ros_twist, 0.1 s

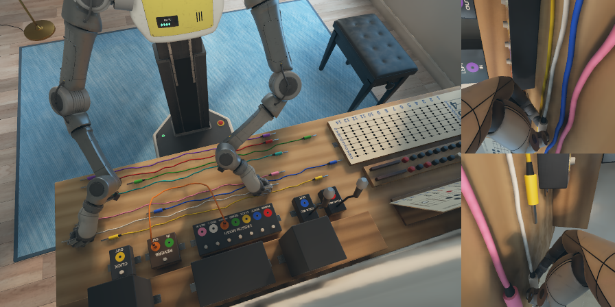R 607 -544 12, -1 -79 -61, 100 -1 0, 7, tips 16 34 134, 16 69 136, 7 46 80, -11 44 71. L 604 201 13, 0 79 -62, -100 0 0, 1, tips 17 -39 133, 17 -64 134, 7 -48 74, -11 -44 66. Base. Camera 947 -97 1074, -44 16 -88, 28 96 4

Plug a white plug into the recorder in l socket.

right_twist: {linear: {x: 0.000, y: 0.000, z: 0.000}, angular: {x: 0.00, y: 0.00, z: 0.00}}
right_gripper: {position: 0.002}
right_thumb: {thumb_x: 0.002, thumb_y: 0.013, thumb_z: 0.000}
right_index: {index_x: 0.001, index_y: -0.013, index_z: -0.003}
right_middle: {middle_x: 0.000, middle_y: 0.000, middle_z: 0.000}
right_ring: {ring_x: 0.000, ring_y: 0.000, ring_z: 0.000}
left_twist: {linear: {x: 0.000, y: 0.000, z: 0.000}, angular: {x: 0.00, y: 0.00, z: 0.00}}
left_gripper: {position: 0.000}
left_thumb: {thumb_x: 0.000, thumb_y: 0.000, thumb_z: 0.000}
left_index: {index_x: 0.000, index_y: 0.000, index_z: 0.000}
left_middle: {middle_x: 0.000, middle_y: -0.001, middle_z: -0.010}
left_ring: {ring_x: 0.000, ring_y: -0.005, ring_z: -0.010}
cmd_vel: {linear: {x: 0.000, y: 0.000}, angular: {z: 0.00}}
